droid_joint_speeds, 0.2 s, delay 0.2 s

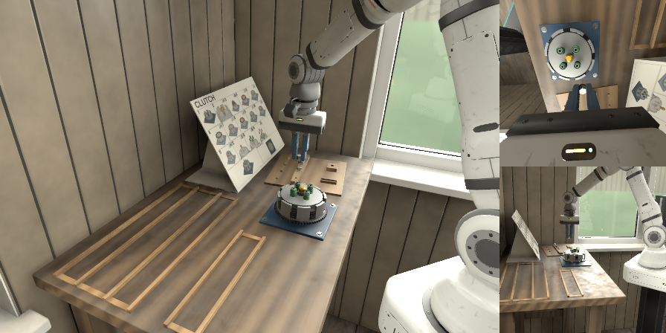R joints 81 21 107 0 52 -127, 138 -487 152, 0 -1 -100, 72 -69 0, 12. Torso joints 504. Base. Camera 540 220 507, -31 -84 -44, -94 34 1

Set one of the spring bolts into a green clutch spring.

[-0.07, 0.02, 0.20, -0.01, -0.22, -1.03, 1.00, 0.000, 0.000, 0.000, 0.00]
